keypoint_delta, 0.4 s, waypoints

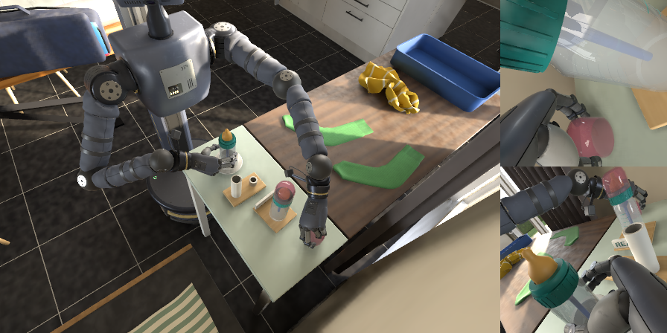R -49 748 563, 55 37 75, 80 0 -60, 52, tips 16 13 124, 24 80 126, 6 79 125, -10 43 56, -22 41 51. L 241 796 287, 42 87 -27, 54 0 84, 49, tips 15 -14 124, 24 -79 125, 6 -78 125, -10 -40 61, -21 -39 55. Base. Camera 825, 4 83 56, 100 -5 0

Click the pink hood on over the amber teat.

R500499500512502491487502510t502520497i499489499m500489498r500500500l500500500 L500476499492501490508501513t504457486i498524495m500523492r500499496l500499498 B500500500
